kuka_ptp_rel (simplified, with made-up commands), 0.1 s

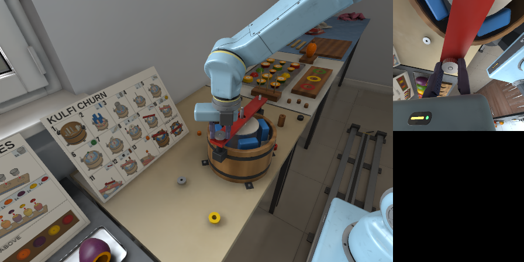R joints 39 23 51 116 -38 60 -115, 474 13 201, 0 0 -100, -84 -54 0, 28. Torso joints 472. Base. Camera 243 393 564, 52 -59 -62, -78 -62 -6

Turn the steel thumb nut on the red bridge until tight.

PTP_REL {A1 -2.16, A2 -0.78, A3 -2.67, A4 0.10, A5 1.81, A6 -0.65, A7 10.39}
GRIP(19.3)
